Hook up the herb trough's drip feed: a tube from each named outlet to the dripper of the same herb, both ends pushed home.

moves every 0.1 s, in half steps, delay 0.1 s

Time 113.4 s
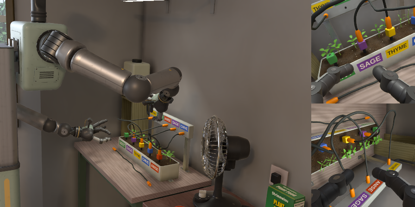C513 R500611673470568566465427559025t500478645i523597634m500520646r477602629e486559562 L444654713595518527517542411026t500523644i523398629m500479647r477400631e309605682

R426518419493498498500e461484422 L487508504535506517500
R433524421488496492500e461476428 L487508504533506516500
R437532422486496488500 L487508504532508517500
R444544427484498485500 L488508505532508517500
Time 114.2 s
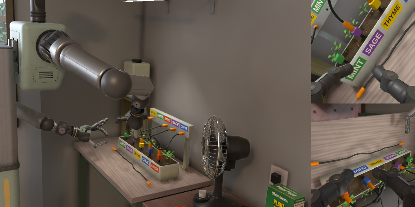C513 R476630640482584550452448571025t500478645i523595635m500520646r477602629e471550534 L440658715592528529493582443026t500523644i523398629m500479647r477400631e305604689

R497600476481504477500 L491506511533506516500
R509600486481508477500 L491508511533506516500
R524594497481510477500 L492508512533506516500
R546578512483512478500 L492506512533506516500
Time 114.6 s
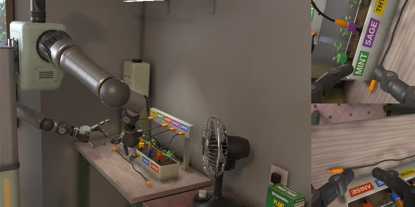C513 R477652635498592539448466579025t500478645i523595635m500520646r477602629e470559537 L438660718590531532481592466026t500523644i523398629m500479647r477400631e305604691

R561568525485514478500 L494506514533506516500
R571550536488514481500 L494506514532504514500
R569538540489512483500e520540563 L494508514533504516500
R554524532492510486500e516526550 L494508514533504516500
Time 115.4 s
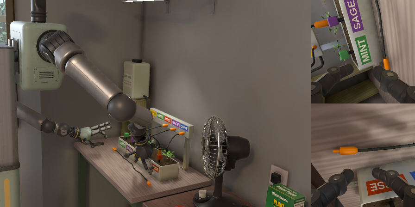C513 R499670645522594524456488589025t500478645i523595635m500520646r477602630e474575556 L436663724584533543457589516026t500523644i523398629m500479647r477400631e307605694

L499506517532504520500
R499498501 L501506518530504521500
L502504520530504521500
L503504519529504522500
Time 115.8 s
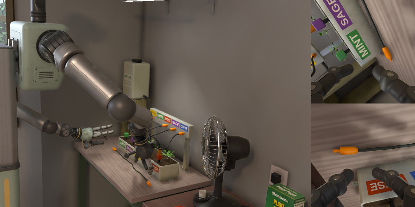C513 R499670645523594524456488589025t500478645i523595635m500520646r477602630e474575556 L437665728580535548445575537026t500523644i523398629m500479647r477400631e310607695

L505504517526506525500
L509502519523508528500
L510502520520508528500
L512502519519510529500
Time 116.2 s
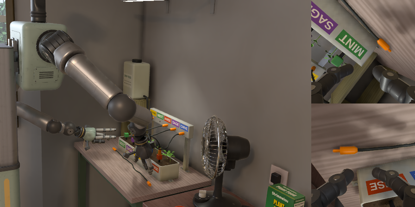C513 R499670645523594524456488589025t500478645i523595635m500520646r477602630e474575556 L439666732575541552434554553026t500523644i523398629m500479647r477400631e313609697

L513502518516512532500
L515500516513514532500
L514502515509514530500
L514504515504516531500
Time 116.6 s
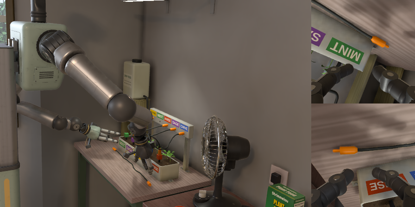C513 R499670645523594524456488589025t500478645i523595635m500520646r477602630e474575556 L442667736569552550430531564026t500523644i523398629m500479647r477400631e318610702

L515504516503518533500
L514504515502520531500
L515504513497524530500
L514504512496524528500
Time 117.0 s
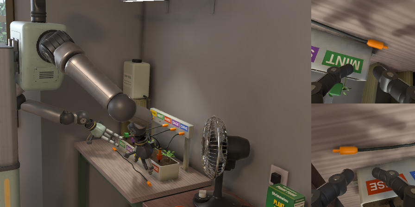C513 R499670645523594524456488589025t500478645i523595635m500520646r477602630e474575556 L446668739561567542435513575026t500523644i523398629m500479647r477400631e323611710

L514502512496524525500
L512502510495524524500
L511504509493522522500
L510502507495520518500
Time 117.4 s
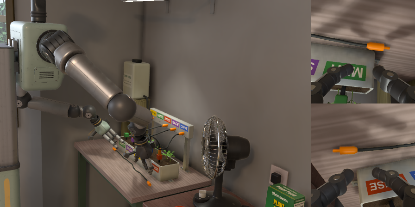C513 R499670645523594524456488589025t500478645i523595635m500520646r477602630e474575556 L449670741554579529448504585026t500523644i523398629m500479647r477400631e327610718

L508502506495518515500
L504502504494514511500
L503500503495510507500
hold
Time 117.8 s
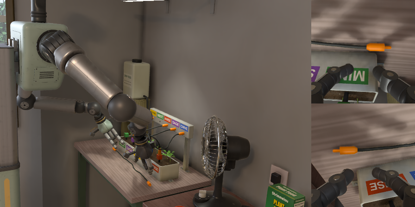C513 R499670645523594524456488589025t500478645i523595635m500520646r477602630e474575556 L450671742548585520458502591026t500523644i523398629m500479647r477400631e333612717

hold
hold
R504510504 L507510502
R509524510 L515522505
R514538515 L521532508
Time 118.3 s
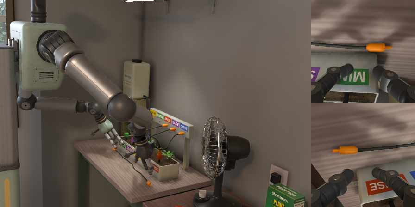C513 R499671646523594524456488589025t500478645i523595635m500520646r477602630e474576556 L451672742548586519459502591026t500523644i523398629m500479647r477400631e335613717

R514542515 L519538509
R505540506 L506538503501498501500
R490528495 L490528495
R474514486501504501500 L475514485500496500500
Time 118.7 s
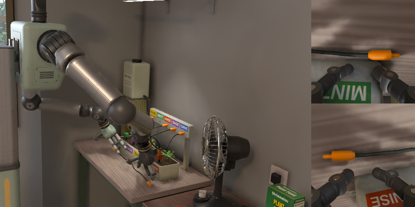C513 R502679648522594524456488589025t500478645i523595635m500520646r477602630e474580561 L455680744547586520458502591026t500523644i523398629m500479647r477400631e340613719

R465504480501510504500 L464502479496492501500
R460500477501520507500 L459502476491482505500t500500501
R461498476501528510500 L460500477488472508500
R461498476501534513500 L461500476487466509500
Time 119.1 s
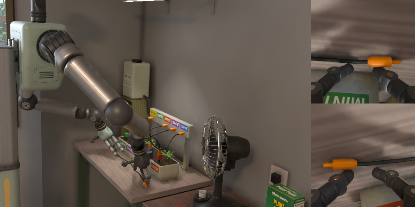C513 R495682645521595523463486592025t500478645i523595635m500520646r477602630e471581558 L449681740544587521452504588026t500523644i523398629m500479647r477400631e335613716

R464494479501534513500 L461500476487466509500
R471480483502526509500 L460500477488466508500
R479468489501518504500 L457498477490464509500
R485468492500518494500 L461492479491468508500
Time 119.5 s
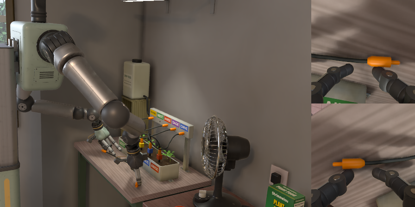C513 R488680640518596520487482598025t500478645i523595635m500520646r477602630e469581554 L441681735533592522432507573025t500522645i523398629m500479647r477400631e333614710

R487476495499520487500e498496491 L467486482491472508500
R488486492499524482500 L479474489494478505500
R489492494500528476500 L489466494494482503500
R486496491499530479500 L492474500491478502500
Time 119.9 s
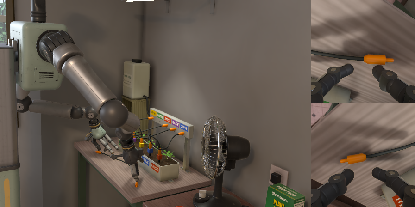C513 R486675638529594516501483598025t500478645i523595635m500520646r477602630e467580551 L434678732523595522417507556026t500522645i523398629m500479647r477400631e331613709

R488496492499532482500 L490486501488470505500
R489496494501534483500 L489494500487466507500
R490496495501536486500 L489496500488466505500
R493496495500536492500 L487494501488466505500
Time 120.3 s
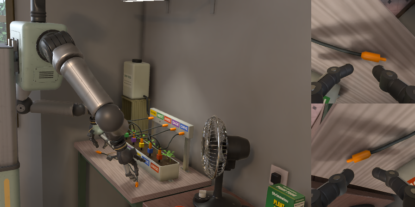C513 R484674636545589507523481595025t500478645i523595635m500520646r477602630e464585552 L432675731516597518407508537026t500522645i523398629m500479647r477400631e334615704

R492496497500536497500 L487494501488466505500
R492496497500536500500 L489494500491464505500
R493496498501536501500 L490492501494464505500
R497496500503536506500 L494492503497466506500
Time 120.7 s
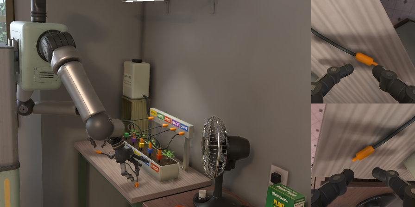C513 R483673635547588494548480585025t500478645i523595635m500520646r477602630e454594554 L430674731508599513401507510026t500522645i523398629m500479647r477400631e337616702

R497496500502536509500 L497494503496464504500
R499496499502534511500 L499496501496464504500
R503494500504534513500 L500494500496464504500
R503496500505532517500 L501496501496464504500
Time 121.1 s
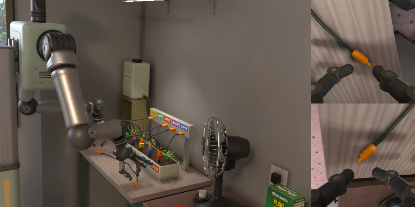C513 R483673635538591484570482569025t500478645i523595635m500520646r477602630e436606560 L429673732501599511401503483026t500522645i523398629m500479647r477400631e341616705

R503496500506530519500 L501498501496464504500
R506496500510528520500 L503498500496464504500
R508498500512526522500 L504498502496464504500
R510500502513524523500 L504500502496464504500
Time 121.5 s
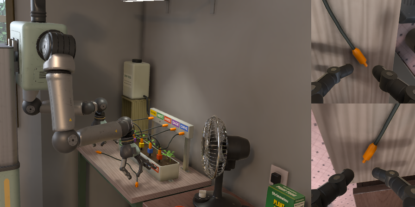C513 R484672634520596482586491550025t500478645i523595635m500520646r477602630e419614575 L429672732496600507410499457026t500522645i523398629m500479647r477400631e346616706

R511502503513520523500 L504502502496466504500
R508502503510516520500 L503500500496472504500
R506502503506510516500 L501500499497480503500
R501500501504506507500 L500498500499490501500
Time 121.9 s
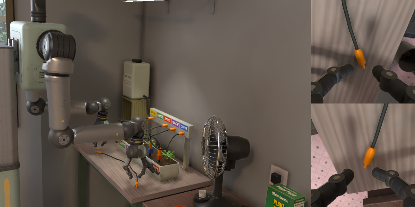C513 R486673635500599490594504535025t500478645i523595635m500520646r477602630e412617593 L430673732492600501424494436026t500522645i523398629m500479647r477400631e351616707

R499498499501502501500
L497498500500500500500
hold
R500498500
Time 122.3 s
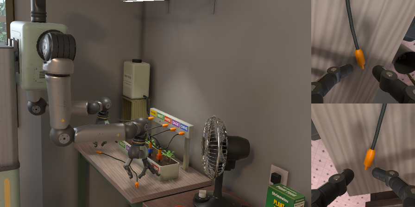C513 R486673635495600492594507533025t500478645i523595635m500520646r477602630e412617597 L431673732491600500427493432026t500522645i523398629m500479647r477400631e352616707

hold
R500498500
hold
hold
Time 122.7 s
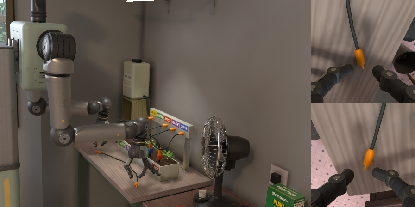C513 R486673635496600492594507533025t500478645i523595635m500520646r477602630e412617597 L431673732491600500427493432026t500522645i523398629m500479647r477400631e352616707

R502516509500492500500t500498500m500503500
R504534516500486500500t500494500m500506500
R504542513500490500500t500495500
R501538504t500501500i500507494m500498500
R493526501501504499500t500506499m500492499
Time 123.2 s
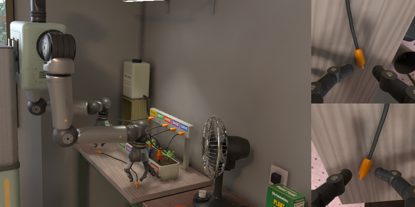C513 R487679638496600491592507539033t500474645i523595635m500525646r477602630e416617595 L431673732491600500427493432026t500522645i523398629m500479647r477400631e352616707

R489512500501512499500t500501500m500500501
R487504501500518500500t500501500m500499501
R484504501500520500500t500508498i500502498m500488497r500499501
R489506500500514500500t500516494i500498501m500475490r500496504
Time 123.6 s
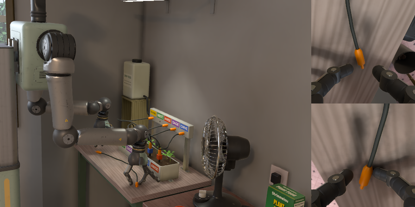C513 R486683638496600492595506532027t500477645i523600632m500522646r477602630e415617594 L430673732491600500427493432026t500522645i523398629m500479647r477400631e352616707

Rt500518493i500495504m500475489r500492506
Rt500495502i500504496m500511504r500502498
Rt500493503i500509492m500514505
Rt500492503m500515505 L499498499
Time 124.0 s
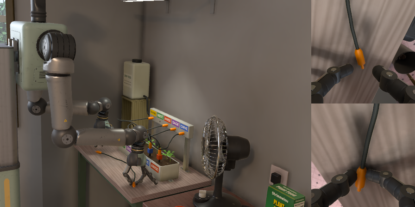C513 R485684638495600492596506526010t500483643i523595636m500511643r477597634e414617593 L431673732491600500427493432026t500522645i523398629m500479647r477400631e352616707

Rt500493502m500515504r500502498
Ri500504496m500515504
R500502500t500501500i500502498m500508503 L501502499t500498500m500502500r500498498
R500502500500496500500t500506498i500501499m500498500r500499501 L506518500500502500500t500496499m500504499
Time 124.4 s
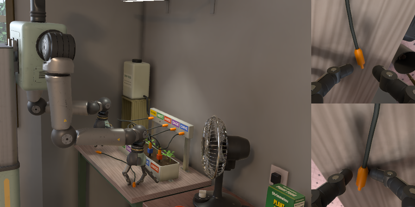C513 R485683638496600492596506526024t500475646i523601631m500517645r477602629e414617593 L430673732491600500427493432026t500522645i523398629m500479647r477400631e352616707

R499502499500492500500t500512496i500499501m500489497r500496504 L510536502501504499500t500493498i500503503m500509497r500500499
R499502499499490501500t500516494i500496504m500481493r500494505 L507544502501504499500t500498500i500499500m500501500r500497497
R496502498499490501500t500512496i500493505m500484494r500494505 L501542499t500501500m500498501
R496498498500492500500t500496502i500504496m500510504r500503497 L499530499r500496496
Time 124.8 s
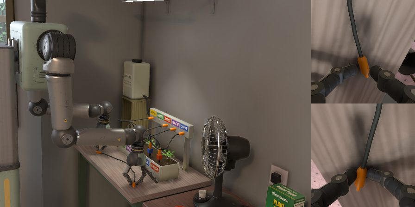C513 R485684638496600492595507531010t500483643i523599633m500511643r477599632e415617593 L432679733491600501425494434016t500518644i523398630m500485645r477402633e354616704

R496500498500494500500t500495502m500512504 L496518498
Rt500494502m500513504 L497508500r500496496
Rt500497501m500512504 Lt500501500r500496496
Rt500501500m500506503 L496506498500500503500t500499500r500495496
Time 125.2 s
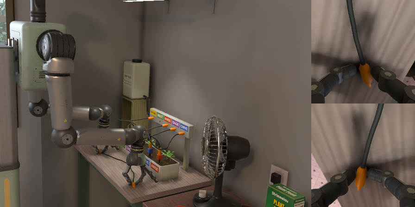C513 R484683638496600491594507535016t500480645i523601630m500514645r477602630e415617593 L433683733492600501425495434019t500520645i523399630m500483645r477402633e355616702

Rt500505500m500500502 Lt500496500m500502501
R500502500m500499502
Rt500505500m500499502 Lt500496500
Rt500501499m500503501 Lt500496500
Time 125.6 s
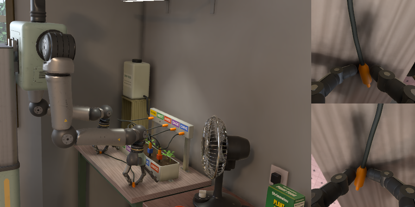C513 R485683638496600491594507535013t500481645i523602629m500512645r477602629e415617593 L433683733491600501425494434016t500518645i523399631m500484645r477399631e355616702

Rt500512495i500497502m500486494r500497502 Lt500496500m500502501
Rt500523489i500495504m500470483r500495504 Lt500496500
Rt500530483i500494505m500461472r500494505 Lt500496498i500499499m500505499
Rt500528484i500494505m500462473r500494505 Lt500484493i500501501m500523490r500502501
